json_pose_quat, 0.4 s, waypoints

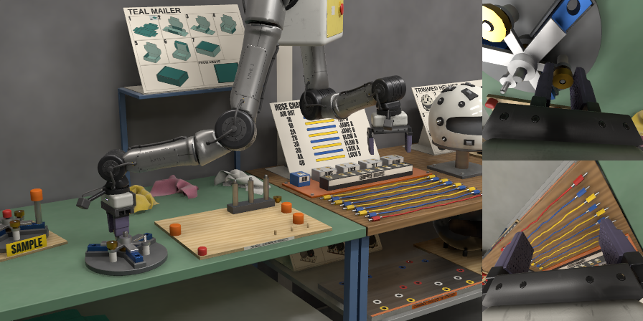R -253 0 222, -4 -4 -100, 96 26 -5, 94. L 400 444 71, 0 0 -100, 78 -62 0, 26. Base. Camera -420 1914 672, 30 -92 -25, -95 -30 -2
{"right": {"position": [-0.253, 0.000, 0.222], "rotation": [0.005, -0.609, -0.793, 0.030], "gripper": 0.094}, "left": {"position": [0.400, 0.444, 0.071], "rotation": [0.002, -0.900, -0.436, 0.001], "gripper": 0.026}, "base": [0.000, 0.000, 0.000]}

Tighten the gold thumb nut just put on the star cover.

{"right": {"position": [-0.252, 0.000, 0.221]}, "left": {"position": [0.400, 0.444, 0.072], "rotation": [-0.001, -1.000, 0.009, -0.001], "gripper": 0.017}}
